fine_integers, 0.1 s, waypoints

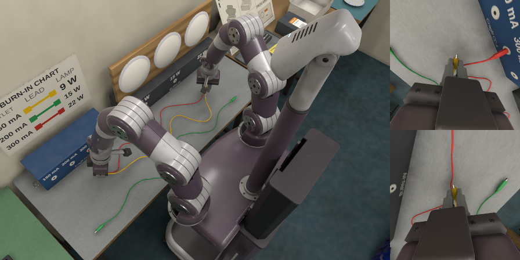R 382 -305 56, 11 -15 -98, -78 -62 1, 12. L 402 280 55, 11 12 -99, 73 -68 0, 12. Base. Camera -132 469 1118, 32 -45 -84, -76 -65 6
38196,-30478,5571,27420,-13203,2500,1155,40170,28008,5521,-28116,-12214,-2370,1157,0,0,0

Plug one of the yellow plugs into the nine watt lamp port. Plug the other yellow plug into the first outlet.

41343,-19552,5555,30351,-6128,2753,0,42564,33765,5545,-30312,-6261,-2622,0,54,9,5
